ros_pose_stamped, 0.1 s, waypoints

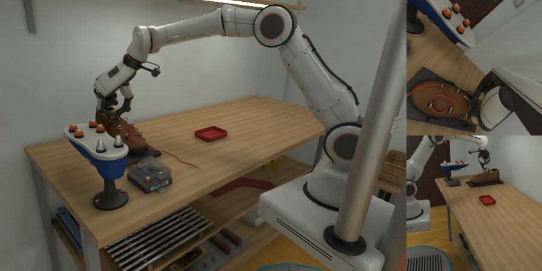R 686 419 124, 32 -15 -94, 10 99 -13, 0, tips 25 57 155, 27 74 157, 9 63 91, -14 60 82, -31 59 74. Base. Camera -268 726 445, 75 -55 -37, -58 -82 4
pose: {position: {x: 0.6857, y: 0.4189, z: 0.1239}, orientation: {x: 0.038, y: 0.983, z: -0.072, w: 0.165}}
gripper: {position: 0.0000}
thumb: {thumb_x: 0.0245, thumb_y: 0.0568, thumb_z: 0.1553}
index: {index_x: 0.0268, index_y: 0.0741, index_z: 0.1570}
middle: {middle_x: 0.0087, middle_y: 0.0631, middle_z: 0.0915}
ring: {ring_x: -0.0140, ring_y: 0.0602, ring_z: 0.0818}
little: {little_x: -0.0309, little_y: 0.0587, little_z: 0.0742}
base: {forward: 0.0000, left: 0.0000, turn_left: 0.000}

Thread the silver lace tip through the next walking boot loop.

pose: {position: {x: 0.6795, y: 0.4184, z: 0.1211}, orientation: {x: 0.032, y: 0.978, z: -0.088, w: 0.187}}
thumb: {thumb_x: 0.0252, thumb_y: 0.0617, thumb_z: 0.1524}
index: {index_x: 0.0268, index_y: 0.0709, index_z: 0.1553}
middle: {middle_x: 0.0086, middle_y: 0.0631, middle_z: 0.0914}
ring: {ring_x: -0.0141, ring_y: 0.0605, ring_z: 0.0816}
little: {little_x: -0.0297, little_y: 0.0582, little_z: 0.0749}
base: {forward: 0.0000, left: -0.0001, turn_left: 0.000}
